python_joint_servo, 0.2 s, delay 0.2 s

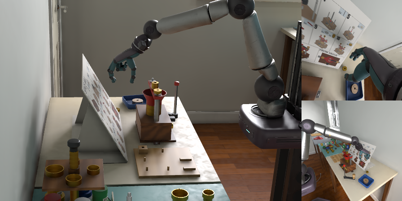R joints -1 25 -23 87 20 34 -16, 622 -141 160, -1 0 -100, 97 -24 -1, 57, tips 15 11 124, 24 83 125, 6 83 125, -10 40 66, -21 39 60. Torso joints 559. Base. Camera 776 1777 801, -13 -93 -35, -99 12 4
arm.servo_j([-0.015, 0.438, -0.398, 1.526, 0.352, 0.590, -0.281])
arm.gripper.move(0.057)
arm.move_thumb(0.015, 0.011, 0.124)
arm.move_index(0.024, 0.083, 0.125)
arm.move_middle(0.006, 0.083, 0.125)
arm.move_ring(-0.010, 0.040, 0.066)
arm.move_little(-0.021, 0.039, 0.060)
torso.move(0.559)
base.move(0.000, 0.000, 0.000)

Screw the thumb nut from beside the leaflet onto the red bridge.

arm.servo_j([0.360, 0.643, -0.068, 1.474, 0.616, 0.492, -0.861])
